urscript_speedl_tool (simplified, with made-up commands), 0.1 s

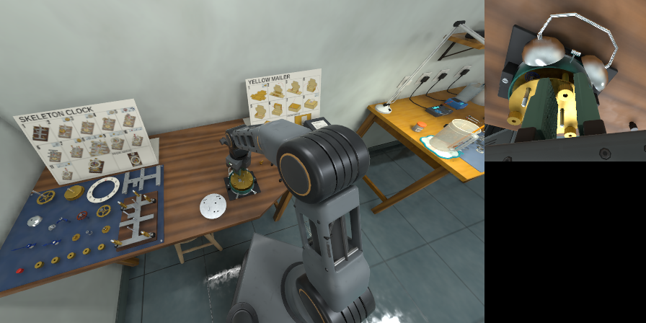R -13 571 403, 0 100 0, 61 0 79, 20. Base. Head 17 52. Camera 643, 0 79 61, 100 0 0

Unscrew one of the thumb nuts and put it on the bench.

speedl(in_tool([0.000, 0.000, 0.000, 0.01, 0.00, 0.25]), a=5)
rq_move(200)
set_base([0.000, 0.000, 0.00])
set_head([0.00, 0.00])
